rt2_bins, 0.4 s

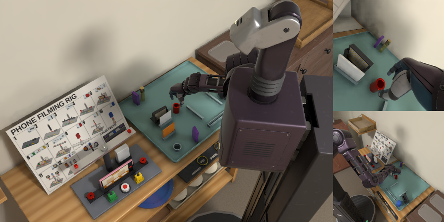R 287 -477 78, 0 0 -100, 77 -64 0, 27, tips 12 12 105, 13 67 106, 5 37 62, -9 34 55, -18 33 50. Base. Camera 188 528 1184, 9 -64 -76, -99 -13 -1

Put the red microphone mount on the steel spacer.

0 128 128 123 128 128 128 167 128 128 128 128 128 128 128 128 128 128 128 128 128 128 128 128 128 128
